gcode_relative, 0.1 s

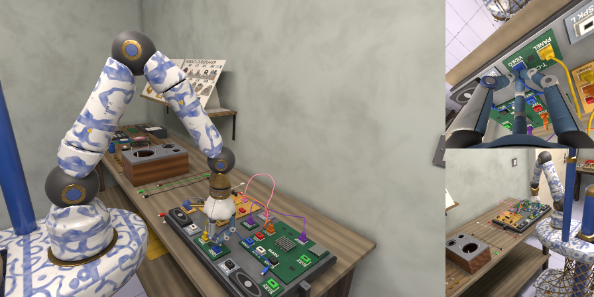R 384 -144 92, -1 1 -100, 90 44 0, 3, tips 0 -10 148, 11 3 148, -6 4 146. Base. Camera 17 -637 588, 57 75 -33, 80 -60 2

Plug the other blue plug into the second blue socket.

G91 G1 X0.0 Y0.0 Z0.0 A0.0 B0.0 C0.0 S0.0
M100 (thumb) 0.0 -5.2 -0.5
M100 (index) 2.7 4.8 1.4
M100 (middle) -3.1 2.0 1.5
